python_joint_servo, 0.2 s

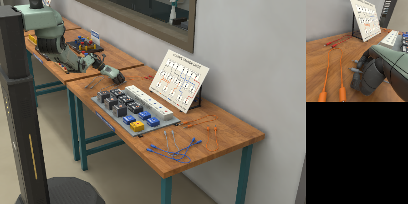R joints -51 48 34 -51 -85 135, 669 429 1, 50 10 -86, 35 -93 10, 7, tips 22 37 129, 24 75 130, 8 52 90, -13 48 79. Torso joints 536. Base. Camera -450 -1848 1078, 47 76 -44, 85 -52 1
arm.servo_j([-0.889, 0.842, 0.597, -0.894, -1.475, 2.360])
arm.gripper.move(0.007)
arm.move_thumb(0.022, 0.037, 0.129)
arm.move_index(0.024, 0.075, 0.130)
arm.move_middle(0.008, 0.052, 0.090)
arm.move_ring(-0.013, 0.048, 0.079)
torso.move(0.536)
base.move(0.000, 0.000, 0.000)

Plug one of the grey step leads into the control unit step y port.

arm.servo_j([-0.887, 0.850, 0.571, -0.889, -1.461, 2.371])
arm.gripper.move(0.008)
arm.move_index(0.024, 0.076, 0.131)
arm.move_middle(0.008, 0.052, 0.089)
arm.move_ring(-0.013, 0.048, 0.080)
